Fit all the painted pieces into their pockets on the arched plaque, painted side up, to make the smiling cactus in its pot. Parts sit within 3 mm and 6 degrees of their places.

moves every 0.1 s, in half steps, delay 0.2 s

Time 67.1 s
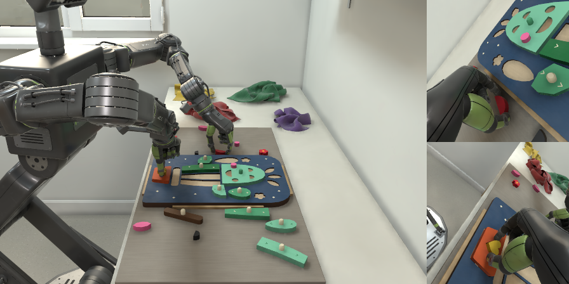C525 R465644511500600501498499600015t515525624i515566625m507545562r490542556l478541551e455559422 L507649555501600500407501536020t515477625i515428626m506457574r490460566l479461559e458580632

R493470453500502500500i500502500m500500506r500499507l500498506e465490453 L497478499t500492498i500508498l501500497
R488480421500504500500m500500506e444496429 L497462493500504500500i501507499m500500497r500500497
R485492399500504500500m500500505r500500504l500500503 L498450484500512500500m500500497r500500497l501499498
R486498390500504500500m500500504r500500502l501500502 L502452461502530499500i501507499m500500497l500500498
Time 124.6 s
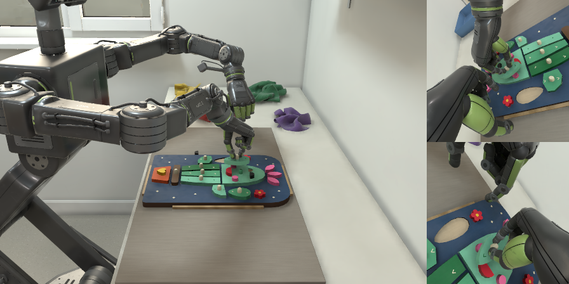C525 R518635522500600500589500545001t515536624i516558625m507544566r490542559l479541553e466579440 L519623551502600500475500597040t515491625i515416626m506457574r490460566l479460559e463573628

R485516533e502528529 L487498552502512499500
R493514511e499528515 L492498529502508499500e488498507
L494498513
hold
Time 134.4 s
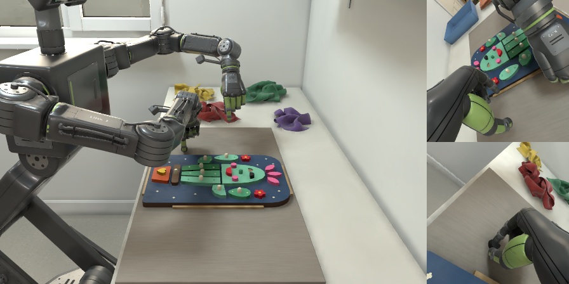C525 R477650560500600500496500600002t515535624i516560626m507544563r490542556l478541551e465600462 L514623571502600500489500599029t515485625i515424626m506457574r490460566l479460559e453575635

R497478499t500478500i499522500m500498504r500497503l501498503 Lt500496499i500503499
R499460496t500480500m500499507r500499506l501499505 Lt501495498i501508498
R497446493m500500506r500500504e508466493 L495498498t500496500i500503500
R500438483500502500500m500501506r500499503l500500502 L481498494500502500500t500496499i500503499
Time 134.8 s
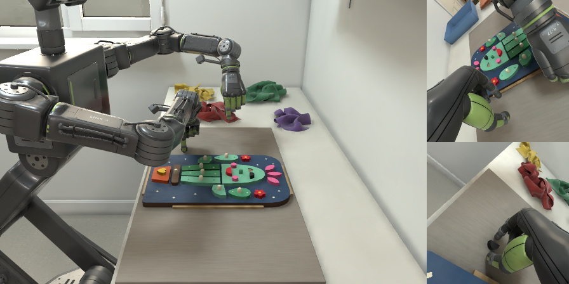C525 R477648560500600500496500600020t515523624i515572626m507543565r490541558l478540553e466599462 L514623571502600500489500599014t515475625i515433626m506457574r490460566l479460559e453575635

R503436473500506500500r500500502l500500502e508454476 L462496489t500491498i500506498m500500497r500500498l500500498
R505438456500508500500r500500502e507442461 L432496483500504500500t500499500i500501500m500500501r499500500l500501500
R509444439500510500500r500500502l500500502e502450442 L404498476500506500500t500496500i500504500m500500499r500500499l500500499
R512454419500516500500m500500501r500500502l500500502e494470427 L388506474500506500500t499505501i499495501m500500502r500500501l500500501
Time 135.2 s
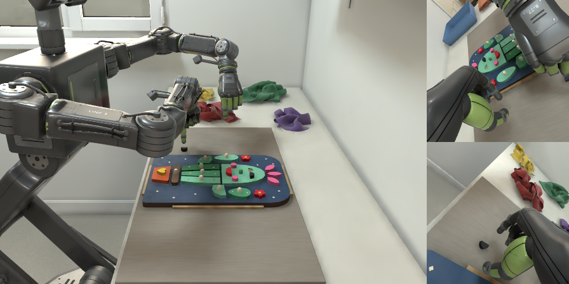C525 R478635557500600500498500600038t515510624i515583625m507543573r490540563l479539557e467591459 L510623570502600500490500599006t515469623i516440624m506457573r490460565l479460559e451575637

R515462403500518500500e485478409 L388514474500506500500t499503501i499496501r500500501l500500501
R519472390500520500500e476486402 L410530476t500503501
R520484383500522500500r500500501e467504401 L434550482501504502500
R522492383500522500500e459510402 L457558488i500499500e483510506
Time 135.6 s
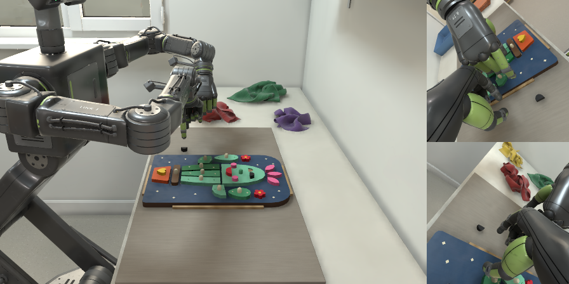C525 R481625540501600500508499600038t515510624i515583625m507543574r490540565l478539559e466582442 L488624564502600500494500600008t515470624i515438625m506457574r490460565l479461559e439576642

R520498382498522501500 L474560493e493504503
R520498382498522501500 L486552497498500501500
R521500379500522500500 L493546498
R521498379500522500500 L497530499
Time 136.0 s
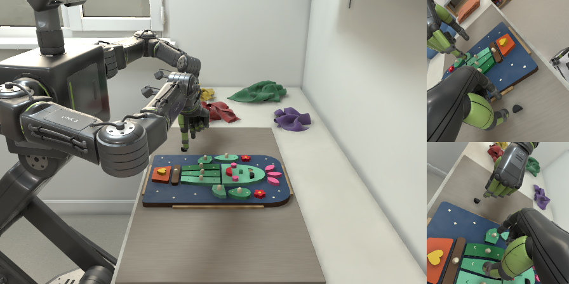C525 R486623514501600500525499597038t515510624i515583625m507543574r490540566l478539559e457583419 L478637561502600500496500600009t515471625i515436625m506457574r490460566l478461559e435579644

R519498380500522500500 L497518499
R520498382500522500500
R521498385498522501500e433496446
R517498397498520501500e445492461
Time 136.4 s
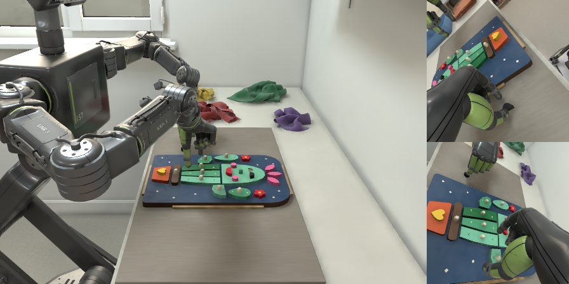C525 R490623488501600501541499591038t515510624i515583625m507543574r490540566l478539559e442584402 L477644561501600499496501600009t515471625i515436625m506457574r490460566l478461559e435580643

R513498416500516500500e452494469
R510500441500510500500 L497498499
R506498464500506500500
R501498485
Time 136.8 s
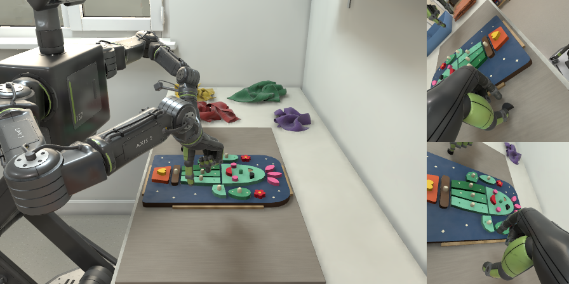C525 R494623465501600500555499584038t515510624i515583625m507543574r490540566l478539559e429584392 L477645561501600500496501600009t515471625i515436625m506457574r490460566l478461559e436579643

hold
hold
hold
hold
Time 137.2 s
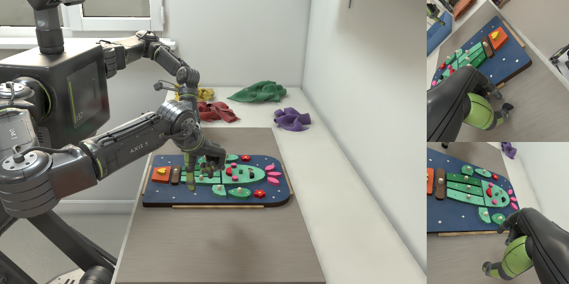C525 R495623460501600500557499582038t515510624i515583625m507543574r490540566l478539559e426584391 L477645561501600500496501600009t515471625i515436625m506457574r490460566l478461559e436579643

hold
R498498501
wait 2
R498498501500502500500
hold
R498498501500500500500 L498502501
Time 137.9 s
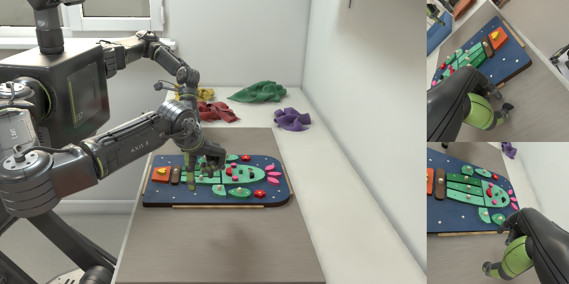C525 R495623460501600500557499582038t515510624i515583625m507543574r490540566l478539559e426584391 L477645561501600500496501600009t515471625i515436625m506457574r490460566l478461559e436579643

L498506501500498500500
L497512499
L497516499501498497500
L500514500
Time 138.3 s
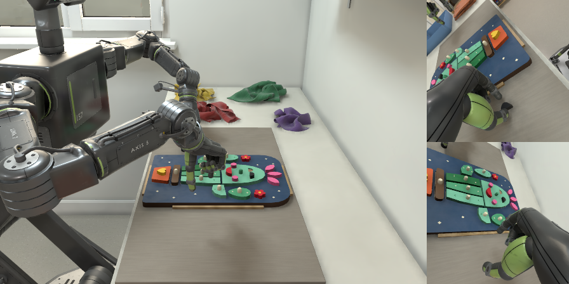C525 R495623461501600500557500582038t515510624i515583625m507543574r490540566l478539559e427583391 L477646561501600500495501600009t515471625i515436625m506457574r490460566l478461559e436579643

L498512501500500500500
hold
L497502499
hold
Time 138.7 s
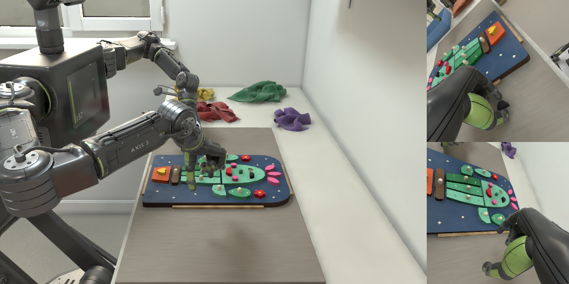C525 R495623461501600500557500582038t515510624i515583625m507543574r490540566l478539559e427583391 L477649561502600500495500600009t515471625i515436625m506457574r490460566l478461559e436580643

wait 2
L498496501t500494500i500504500
hold
Lt500495500i500505500
Lt500495500i501505500
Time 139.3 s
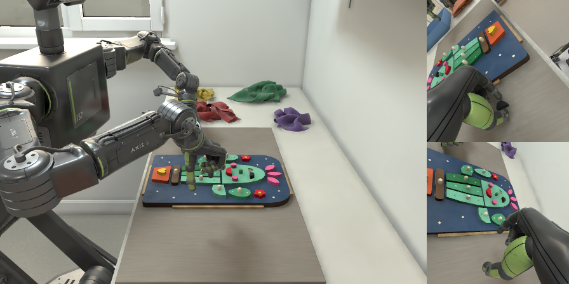C525 R495623461501600500557500582038t515510624i515583625m507543574r490540566l478539559e427583391 L477649561502600500495500600007t515469625i515437625m506457574r490460566l478461559e436580643

Lt500498499i500501499
L500496500t501494498i501505498m500500499r500500499l501500499
L498488501t501491497i501508497m500500497r500500497l501500497
L499478498
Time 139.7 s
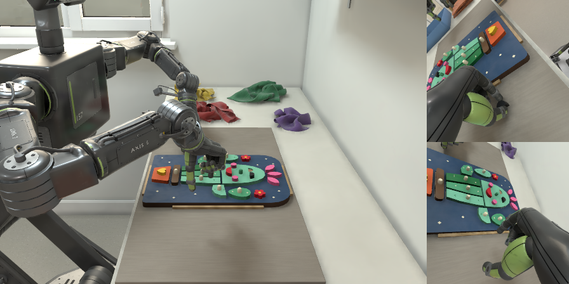C525 R495623461501600500557500582038t515510624i515583625m507543574r490540566l478539559e427583391 L477649561502600500495500600001t515465624i516440625m506457574r490460566l479461559e436580643

L504460494500496500500m500500497r500500497l501500497
L512448487500488500500m500500497r500500497
L539456466500466500500m500500497l500500498
L565470446502444499500m500500497r500500497l500500498
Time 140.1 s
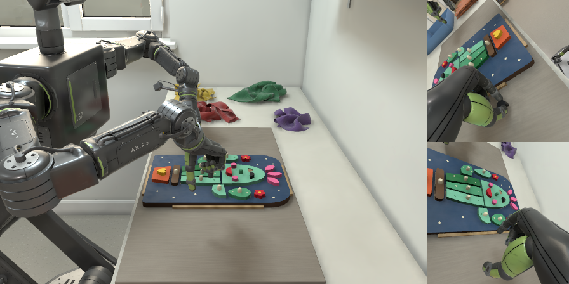C525 R495623461501600500557500582038t515510624i515583625m507543574r490540566l478539559e427583391 L478641560502600500490500600001t515464624i516441625m506456570r490460562l479461556e436579643

L579484436502434499500
L582494433500432500500m500500497r500499497l500499498
L583498430498432501500e596494438
R497498499 L582498429499430498500m500500497l500499498
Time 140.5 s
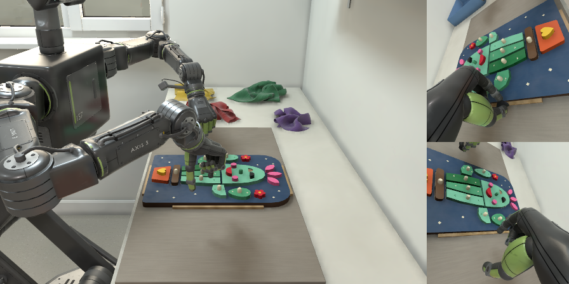C525 R495623461501600500557500582038t515510624i515583625m507543574r490540566l478539559e427583391 L492638549501600501453500589001t515464624i516441625m506456568r490460559l479461554e447578639

L583496430500428496500
L584496428499428496500m500499498r500499499l500499499
L584498428499430498500
L581500431500432500500e575506380
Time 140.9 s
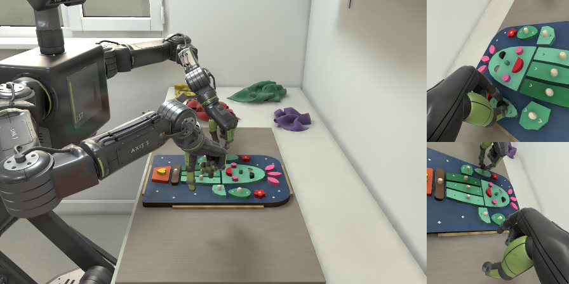C525 R495623460501600500557500582038t515510624i515583625m507543574r490540566l478539559e427584391 L513637532501600500412500548001t515464624i516441625m506456564r490459557l478459551e473578617

L570504442501440497500m500500499r499499499e558502386
L555510454501450497500
L533514473500470500500
L511514489500488500500
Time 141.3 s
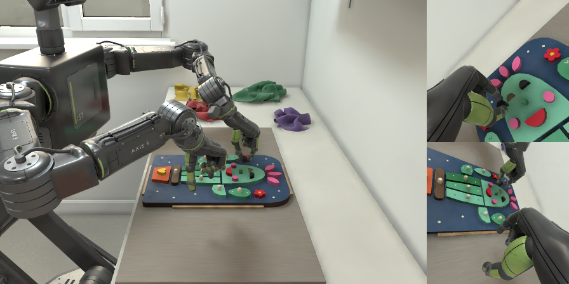C525 R495623460501600500557500582038t515510624i515583625m507543574r490540566l478539559e427584391 L528638520501600500400501509001t515464624i516441625m507455563r490458556l478459551e484579599

hold
L500502504
hold
hold
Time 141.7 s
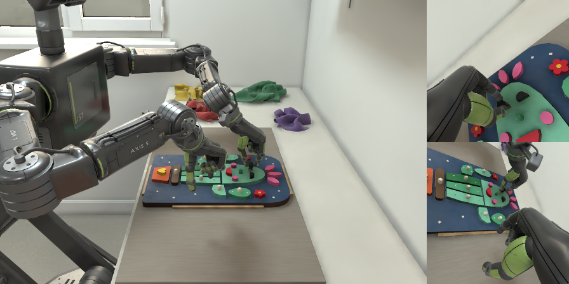C525 R495623460501600500557499582038t515510624i515583625m507543574r490540566l478539559e426584391 L531641517500600500400500500001t515464624i516441625m507455563r490458556l478459551e487581591

L498498501
hold
L497498503
hold
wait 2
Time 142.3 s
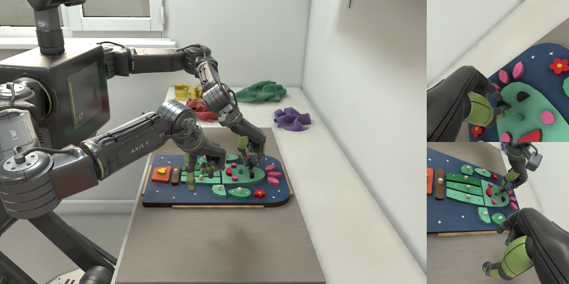C525 R495623460501600500557499582038t515510624i515583625m507543574r490540566l478539559e426584391 L531641518500600500400500500001t515464624i516441625m507455563r490458556l478459551e487581591

L499502503
L499506503
L497506503
L498506501
L498506501
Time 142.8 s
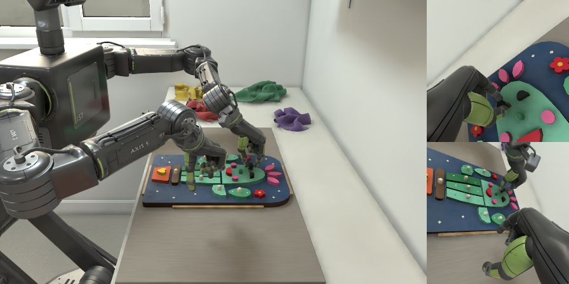C525 R495623460501600500557499582038t515510624i515583625m507543574r490540566l478539559e426584391 L531642518500600500400500500001t515464624i516441625m507455563r490458556l478459551e486582591

L498506501
L499506503
L499504503
L498502501
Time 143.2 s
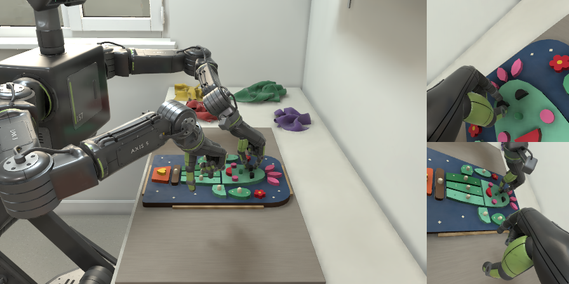C525 R495623460501600500557499582038t515510624i515583625m507543574r490540566l478539559e426584391 L531644518500600500400500500001t515464624i516441625m507455563r490458556l478459551e486582591

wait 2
Lt501494498i501506498r500499500
L498502501t500498499i500502499
Lt500501500i500499500r500501500
Lt500503500i500497500r500501500
L498494501t500505500i499495500
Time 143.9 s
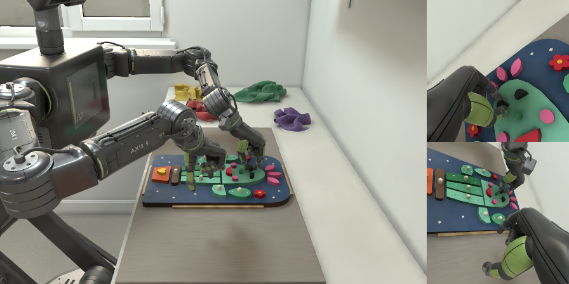C525 R495623460501600500557499582038t515510624i515583625m507543574r490540566l478539559e426584391 L531644518501600500400501500001t515465624i516441625m507455563r490458556l478459551e486583591

L497482503t500519500i499482500m500501505r500500503l500500503
L495460504500502500500t500526500i499476500m500501504r500501504l500501503
L492442507500506500500t500519500i500482500m500501507r500501507l501502506
Re499500498 L484434519499512498500t500509500i500492500m500500506e492462529
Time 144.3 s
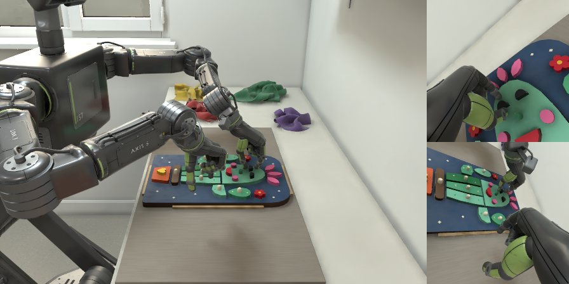C525 R495623460501600500557500582038t515510624i515583625m507543574r490540566l478539559e426584391 L531642518500600500400500500020t515477624i515428625m507456566r490459558l478459553e486581592

L472436534500518500500m500500506r500500504l500500503
L456444553500530500500r500500502l500500502
L441454571500544500500r500500502
L430472588500552500500
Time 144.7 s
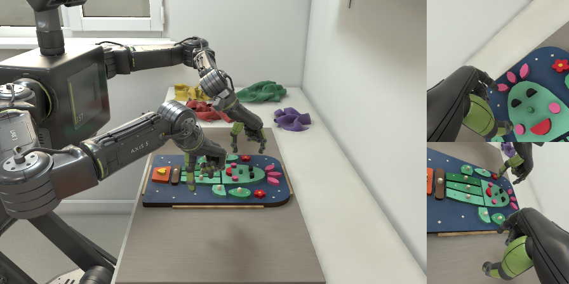C525 R495623460501600500557499582038t515510624i515583625m507543574r490540566l478539559e426584391 L527630522501600500400501508040t515491624i515415625m507457572r490460564l478461558e484575598

L423486597501558502500l501500501
L418496599501562502500e380506620
L419498597500560500500e370508604
L427498585500554500500
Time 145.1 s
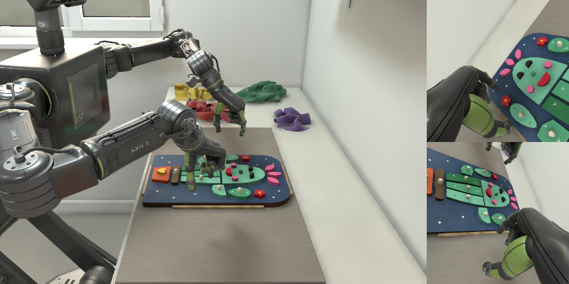C525 R495623461501600500557499582038t515510624i515583625m507543574r490540566l478539559e426584391 L511623543501600501413501549040t515491624i515415625m507457574r490460566l479461559e461574630

L441498569501546502500
L458500548499532503500
L474500529499518503500
L488500513501508502500
